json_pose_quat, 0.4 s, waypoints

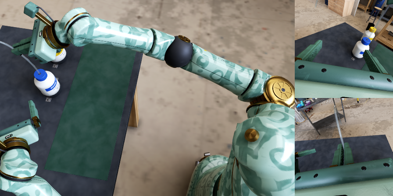R 860 -82 1112, 85 33 -41, 36 -93 1, 5. L 844 72 1008, 68 -65 -34, -69 -72 -1, 110. Camera 396 171 1689, 13 -38 -92, -94 -34 1
{"right": {"position": [0.860, -0.082, 1.112], "rotation": [0.098, -0.825, -0.157, -0.533], "gripper": 0.005}, "left": {"position": [0.844, 0.072, 1.008], "rotation": [0.213, 0.758, -0.308, 0.533], "gripper": 0.110}}

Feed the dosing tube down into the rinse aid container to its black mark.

{"right": {"position": [0.860, -0.081, 1.100], "gripper": 0.000}}
